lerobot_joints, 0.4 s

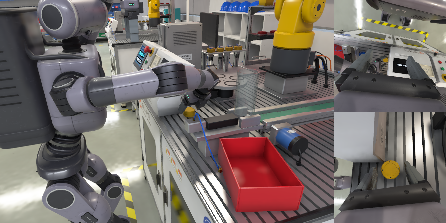R joints 104 28 -116 79 -37 55 -70, 499 -60 37, -11 60 -79, 99 17 0, 76. L joints 150 -3 -95 68 -30 103 -104, 275 -51 354, 0 0 -100, 0 100 0, 94. Torso joints 353. Camera 136 -955 468, 25 87 -42, 96 -29 -3
{"right_j1.pos": 103.8, "right_j2.pos": 27.6, "right_j3.pos": -116.2, "right_j4.pos": 79.4, "right_j5.pos": -37.1, "right_j6.pos": 55.1, "right_j7.pos": -69.8, "right_grip.pos": 81, "left_j1.pos": 150.1, "left_j2.pos": -3.2, "left_j3.pos": -95.2, "left_j4.pos": 68.2, "left_j5.pos": -30.4, "left_j6.pos": 103.4, "left_j7.pos": -103.7, "left_grip.pos": 100, "t1.pos": 353.1}

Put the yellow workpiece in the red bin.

{"right_j1.pos": 102.4, "right_j2.pos": 26.9, "right_j3.pos": -117.1, "right_j4.pos": 79.4, "right_j5.pos": -36.9, "right_j6.pos": 52.7, "right_j7.pos": -70.9, "right_grip.pos": 81, "left_j1.pos": 150.0, "left_j2.pos": -3.1, "left_j3.pos": -95.2, "left_j4.pos": 68.7, "left_j5.pos": -30.5, "left_j6.pos": 103.1, "left_j7.pos": -103.5, "left_grip.pos": 100, "t1.pos": 354.9}
